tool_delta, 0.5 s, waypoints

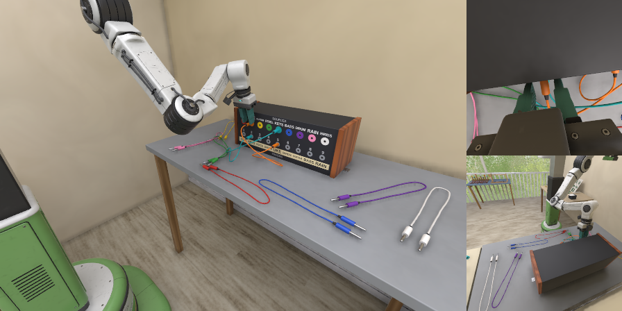R 58 293 950, 17 97 18, 73 0 -68, 30. Base. Camera 1289, -2 45 90, 100 3 0

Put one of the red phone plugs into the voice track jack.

R429502467517507440500 B500500500
